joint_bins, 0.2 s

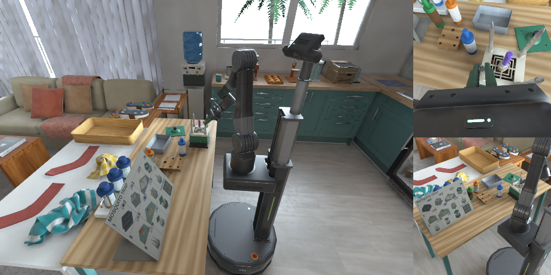R joints 67 21 107 56 61 64, 310 -272 207, 70 20 -68, 27 -96 0, 11. Torso joints 515. Base. Camera 203 939 876, 7 -84 -55, -100 -8 0

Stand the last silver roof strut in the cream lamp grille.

128 128 128 128 128 128 55 128 128 128 128
